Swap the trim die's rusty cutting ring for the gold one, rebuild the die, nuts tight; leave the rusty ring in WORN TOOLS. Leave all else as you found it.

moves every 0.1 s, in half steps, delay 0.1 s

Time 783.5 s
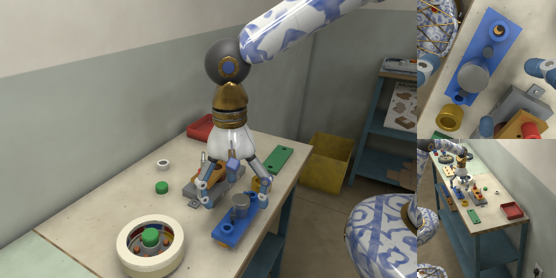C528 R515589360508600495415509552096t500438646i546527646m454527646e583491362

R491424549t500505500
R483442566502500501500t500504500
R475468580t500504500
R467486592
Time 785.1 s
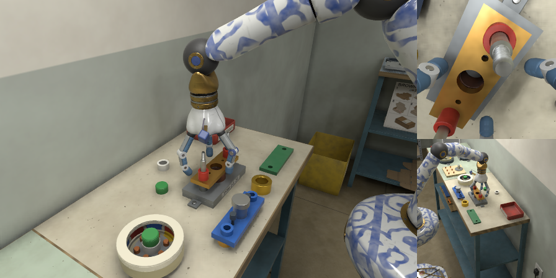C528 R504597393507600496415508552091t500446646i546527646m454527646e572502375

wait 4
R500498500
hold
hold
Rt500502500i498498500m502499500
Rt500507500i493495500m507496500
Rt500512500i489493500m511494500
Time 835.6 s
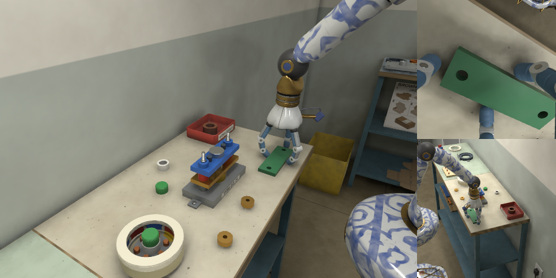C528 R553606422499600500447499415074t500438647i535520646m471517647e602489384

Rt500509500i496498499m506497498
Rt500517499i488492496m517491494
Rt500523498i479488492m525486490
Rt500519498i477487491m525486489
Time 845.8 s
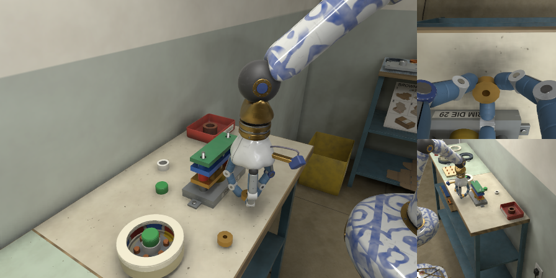C528 R525600371500600500412500453023t500481645i516509645m483511645e590489368

R500398506500492500500t500527484i467483475m532479475
R497402516501480498500t500529481i464481470m535477470
R489422534499454497500t500531480i463480468m536476468
R483448553499424497500t500530480
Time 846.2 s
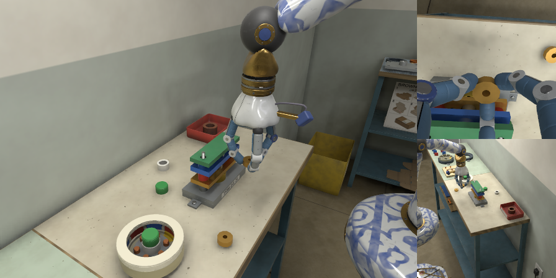C528 R525579373500600500418500443022t500481645i516509645m483511645e599485365

R481474567501406498500t500531480
R479490573503398499500i463480467m537476467
R478496575501396498500
R478498577500394500500
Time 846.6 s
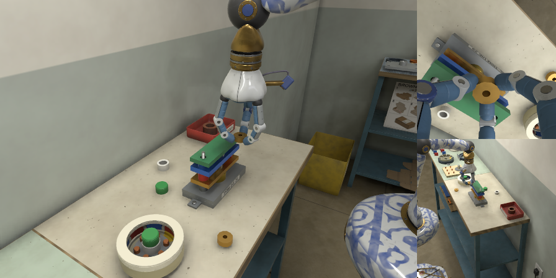C528 R520573387501600500474500403022t500482645i516509645m483511645e597487370

R480500569500404500500t500531479i462479467m538476466
R484500556502414501500
R489506536502436501500
R496510518502458501500
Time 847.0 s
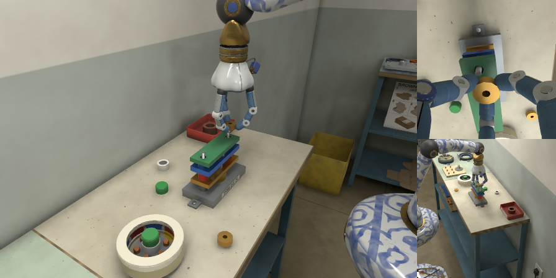C528 R516574401500600500541500409022t500482645i516509645m483511645e593491380

R498508506500478500500
hold
hold
R501500498502500501500
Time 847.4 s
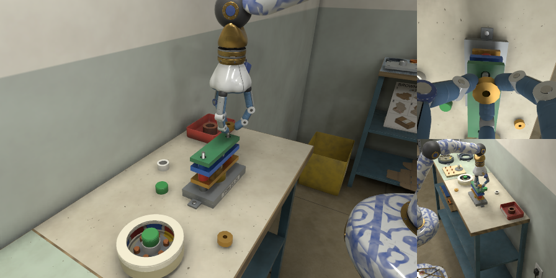C528 R515575402500600500553500415022t500482645i516509645m483511645e592492382

hold
hold
R501500503500484500500
R501502504500466500500
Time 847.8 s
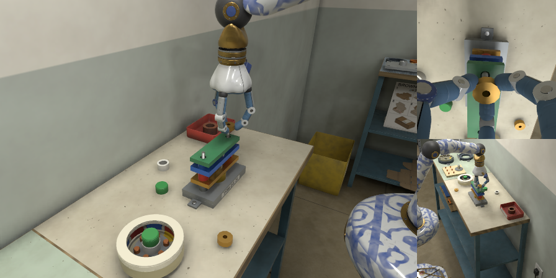C528 R515575402500600501554500416022t500482645i516509645m483511645e592492382

R501504504498454499500
R501504504498450499500e504506520
R501506504500464500500
R501508503500482500500
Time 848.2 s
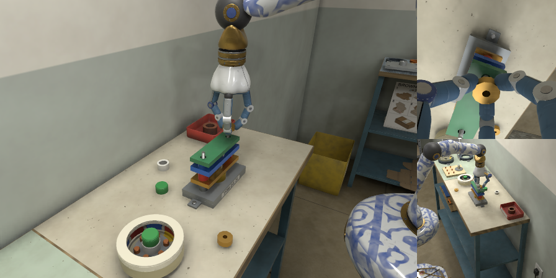C528 R516576403500600500579500438022t500482645i516509645m483511645e592493384

R500512500
R500514500500498500500t500529481i464481470m536476468
Rt500524486i470484478m531479476
R502502501t500522488i472485481m529481479
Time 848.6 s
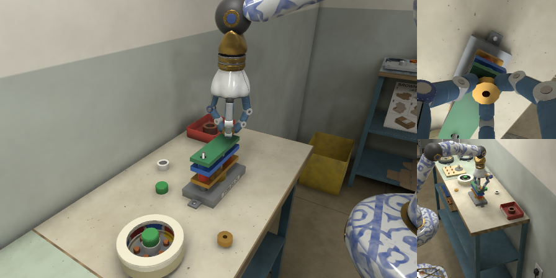C528 R515579403500600500582500443022t500481645i515510645m482510645e592493386

Rt500525485i469483476m533479474
Rt500524486i471484478m531480476
R502500501500506500500t500529482i466481472m536478470
R502500501500530500500t500532479i463479467m539476465
R502500501500560500500
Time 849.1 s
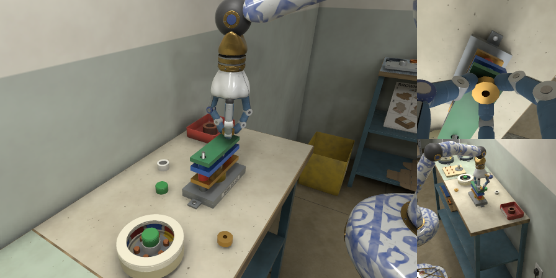C528 R515579403500600500581500441022t500481645i516509645m482510645e592493386

R502500501502586501500m538476465
R502500501500604500500
R501500503500612500500
R501498503500612500500
